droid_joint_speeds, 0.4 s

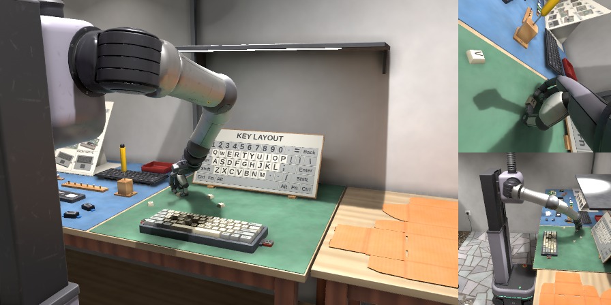R joints 78 12 56 57 -48 -21 -45, 559 49 1, 0 0 -100, 44 90 0, 11, tips 14 22 91, 14 57 92, 5 36 62, -9 34 55. Torso joints 806. Base. Camera -497 -587 421, 89 39 -22, 40 -92 -1

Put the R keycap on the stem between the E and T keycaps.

[-0.01, -0.01, 0.01, -0.02, 0.01, -0.01, -0.02, 0.96, 0.002, 0.003, 0.000, 0.002, -0.013, 0.000, 0.000, 0.000, 0.000, 0.000, 0.000, 0.000, 0.000, 0.000, 0.000, 0.000]
